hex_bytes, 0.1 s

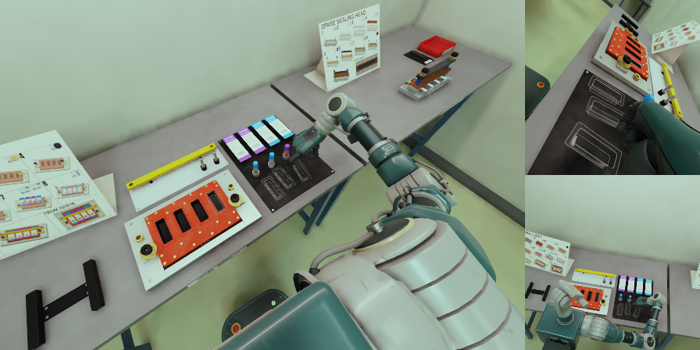R 144 601 458, 0 100 0, -91 0 -41, 29, tips 16 16 107, 16 77 107, 6 44 74, -10 40 67, -22 39 59. Base. Head -30 56. Camera 1541, 0 83 56, 100 0 0

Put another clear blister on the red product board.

802802838800800800B11800800800800800800800800800800800800800800800800800800800800
